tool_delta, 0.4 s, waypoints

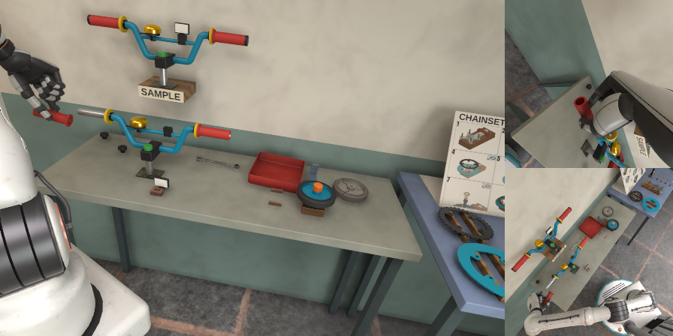R -590 409 903, 46 87 -19, -5 23 97, 13, tips 21 42 176, 22 88 178, 9 64 89, -14 61 80, -31 59 72. Base. Camera 1377, 5 52 85, 99 -10 0

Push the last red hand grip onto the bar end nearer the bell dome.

R498544481470476542487t502524493i504476492m500500500r500500500l501500501 B500500500
